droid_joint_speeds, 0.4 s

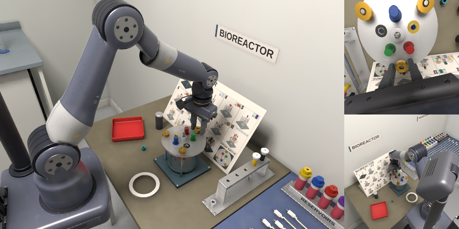R joints -6 40 82 0 58 166, 536 53 160, -1 0 -100, -35 94 0, 32. Torso joints 577. Base. Camera 132 -557 772, 35 72 -60, 91 -42 2

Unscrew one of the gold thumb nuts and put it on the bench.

[0.00, 0.01, 0.00, 0.00, 0.00, 0.01, 0.99, 0.000, 0.000, 0.000, 0.000]
